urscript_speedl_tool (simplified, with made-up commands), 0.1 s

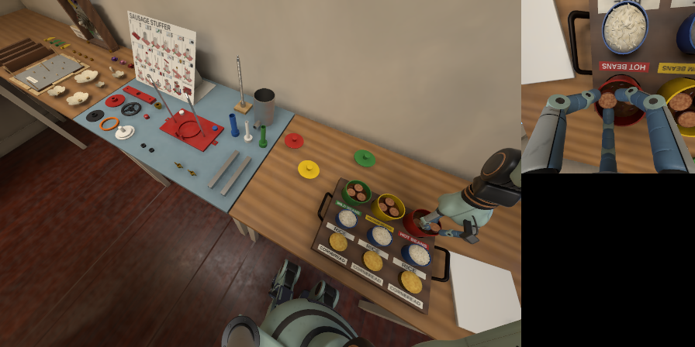R 524 533 113, 11 97 -20, -48 23 84, 25, tips 0 -21 146, 18 10 146, -17 10 146. Base. Camera 613, 0 88 48, 100 0 0

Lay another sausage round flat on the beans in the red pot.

speedl(in_tool([0.000, 0.000, 0.000, 0.00, 0.00, 0.00]), a=5)
rq_move(237)
set_thumb([0.000, 0.000, 0.000])
set_index([0.000, 0.000, 0.000])
set_middle([0.000, 0.000, 0.000])
set_base([0.000, 0.000, 0.00])
